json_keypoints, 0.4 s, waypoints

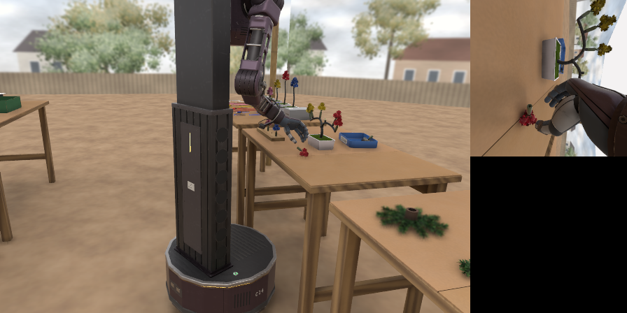R 237 -222 780, -5 -70 -72, 99 -10 3, 36, tips 12 15 104, 18 63 105, 3 63 105, -11 64 102, -23 66 92. Base. Camera -895 -1064 1119, 65 71 -29, 74 -67 2
{"arm": {"points": [243.6, -138.8, 865.7, 209.6, -219.5, 779.0, 265.1, -225.2, 780.5], "thumb": [12.4, 15.1, 104.2], "index": [17.6, 63.5, 105.4], "middle": [3.1, 63.4, 105.4], "ring": [-10.6, 63.9, 102.2], "little": [-23.4, 65.5, 92.0]}, "base": [0.0, 0.0, 0.000]}

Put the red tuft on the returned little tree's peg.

{"arm": {"points": [227.9, -207.7, 898.0, 204.8, -241.8, 781.9, 260.5, -241.6, 784.1], "thumb": [12.5, 15.0, 104.3], "index": [17.6, 63.5, 105.6], "middle": [3.1, 63.4, 105.3], "ring": [-10.6, 63.5, 102.3], "little": [-23.4, 65.7, 91.9]}}
